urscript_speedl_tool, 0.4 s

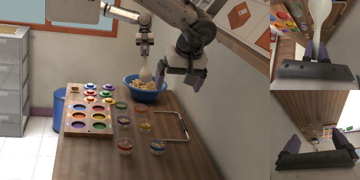R 153 302 796, -5 95 30, -99 0 -16, 94. L 113 473 1632, 9 83 -56, 98 -16 -8, 18. Base. Camera 775, 5 39 92, 99 -13 0

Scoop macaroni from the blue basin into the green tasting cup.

speedl(in_tool([0.000, 0.000, 0.000, 0.00, 0.00, 0.00]), a=5) # right
rq_move(0) # right
speedl(in_tool([0.066, 0.080, -0.030, 0.15, -0.02, -0.42]), a=5) # left
rq_move(255) # left
set_base([0.000, 0.000, 0.000])
